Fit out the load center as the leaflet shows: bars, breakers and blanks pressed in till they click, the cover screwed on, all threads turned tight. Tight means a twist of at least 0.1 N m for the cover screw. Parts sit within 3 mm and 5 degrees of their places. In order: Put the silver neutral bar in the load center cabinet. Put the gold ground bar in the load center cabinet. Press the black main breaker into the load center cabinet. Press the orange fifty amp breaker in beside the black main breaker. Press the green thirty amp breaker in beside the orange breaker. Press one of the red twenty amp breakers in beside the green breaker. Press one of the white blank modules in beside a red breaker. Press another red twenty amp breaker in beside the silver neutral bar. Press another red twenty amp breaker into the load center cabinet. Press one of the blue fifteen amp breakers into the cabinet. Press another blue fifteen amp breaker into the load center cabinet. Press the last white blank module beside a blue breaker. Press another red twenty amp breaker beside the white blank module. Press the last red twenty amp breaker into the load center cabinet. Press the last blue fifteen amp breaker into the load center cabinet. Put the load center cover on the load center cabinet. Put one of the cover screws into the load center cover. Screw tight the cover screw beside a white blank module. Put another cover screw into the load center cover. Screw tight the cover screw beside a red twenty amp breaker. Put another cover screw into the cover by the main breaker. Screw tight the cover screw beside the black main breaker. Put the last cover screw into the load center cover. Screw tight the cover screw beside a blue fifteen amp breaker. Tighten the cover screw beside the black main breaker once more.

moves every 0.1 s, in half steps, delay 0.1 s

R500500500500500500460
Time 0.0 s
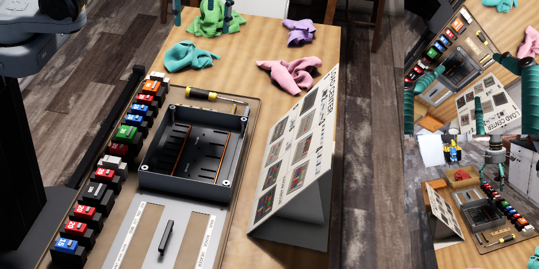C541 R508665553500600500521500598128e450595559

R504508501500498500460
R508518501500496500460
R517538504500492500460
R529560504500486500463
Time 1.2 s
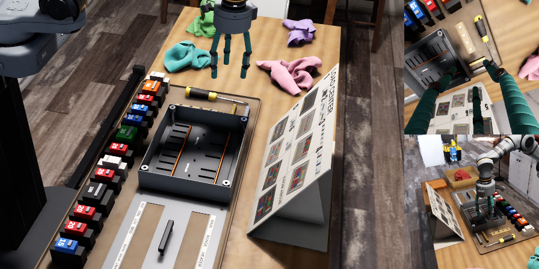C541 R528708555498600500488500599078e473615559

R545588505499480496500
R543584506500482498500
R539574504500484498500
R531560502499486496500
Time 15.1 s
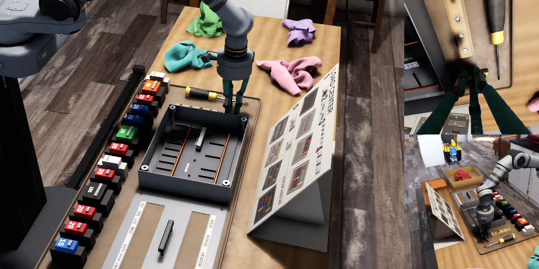C541 R530740558500600500469500595019e482632560

R497418496
R493414491
R486430474
R477456453
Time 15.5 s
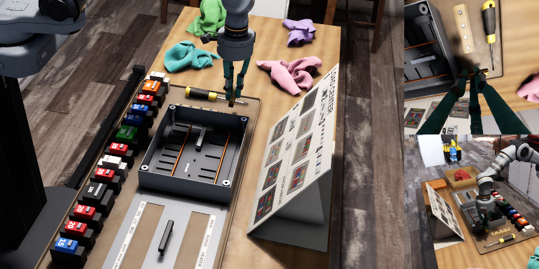C541 R530722557501600500469501595019e478622559

R468480432
R459492417
R454498408
R454500406e476484449
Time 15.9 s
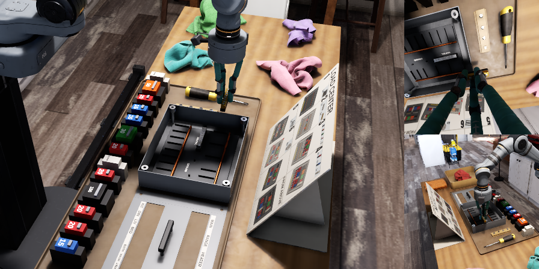C541 R521718539501600500469500595019e471614548

R454500406
R454500410498500502500
R454502408
R454504408
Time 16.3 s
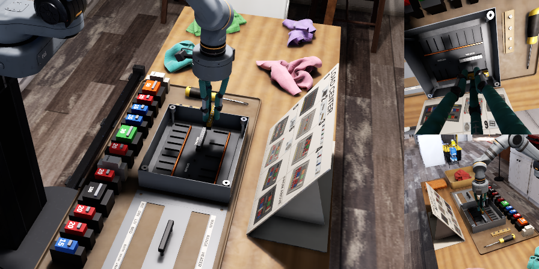C541 R512718521500600500469500595019e467612539

R459512417
R465522428
R471536444
R479548457
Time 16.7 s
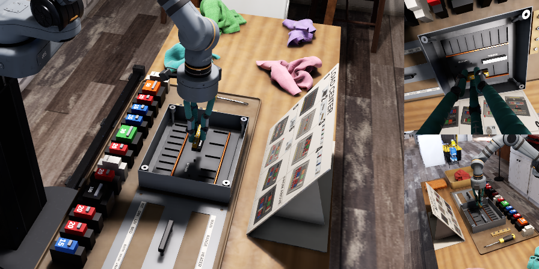C541 R504722504500600500469500595019e463612527

R485554470
R491552483
R497542492
R499526496
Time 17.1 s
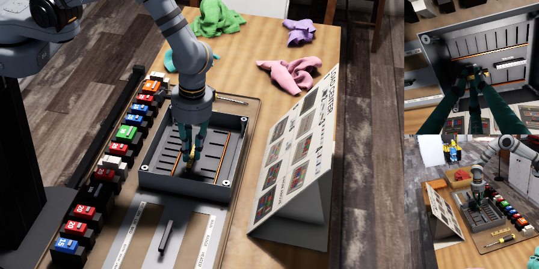C541 R501734498500600500469500595019e465619520

R500512498
hold
hold
R500500502
hold
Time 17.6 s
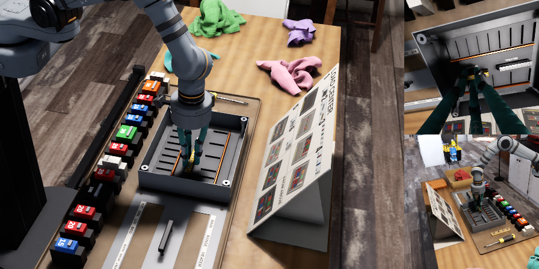C541 R501736498500600500469500595019e465620519

hold
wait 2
R500502500500502500500
R500504500
R502506500
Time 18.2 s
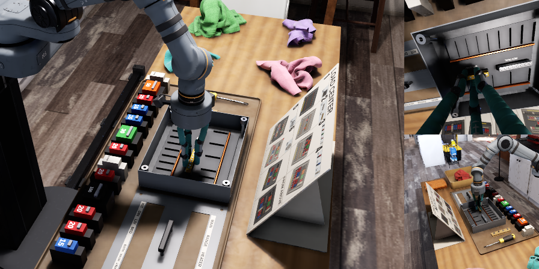C541 R501736498500600500470500595019e465620519

R502506500
R500506500
R500506500
R500506500
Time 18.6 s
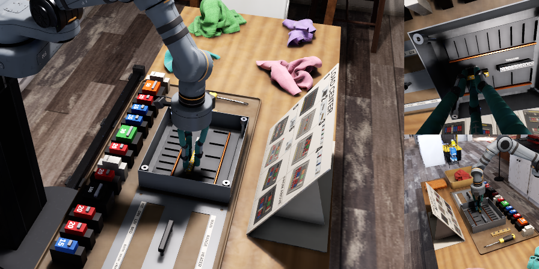C541 R501738498500600500470500595019e466622519

R500504500
hold
hold
R500508500
